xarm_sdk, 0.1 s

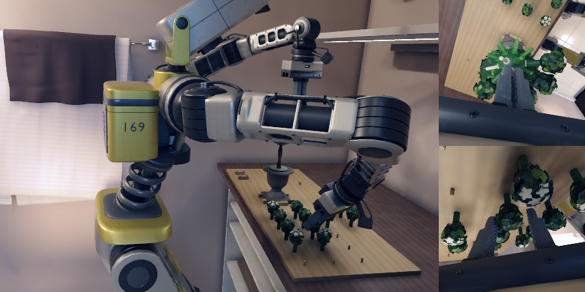R 384 -135 840, -21 54 -82, -93 -36 0, 42. L 427 74 1122, 0 0 -100, -100 -9 0, 4. Base. Camera -163 -886 1255, 33 91 -25, 94 -33 6
right.set_servo_cartesian([384.1, -135.4, 840.2, 179.8, 35.2, -69.2])
right.set_gripper_position(322)
left.set_servo_cartesian([426.5, 74.5, 1121.8, -179.9, 0.0, -85.1])
left.set_gripper_position(30)
base.move(0.0, 0.0, 0.0)

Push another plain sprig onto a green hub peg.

right.set_servo_cartesian([382.1, -136.0, 832.1, 180.1, 35.1, -69.1])
left.set_servo_cartesian([426.3, 74.2, 1122.0, -179.9, 0.1, -85.1])
left.set_gripper_position(0)
base.move(0.1, 0.0, 0.0)
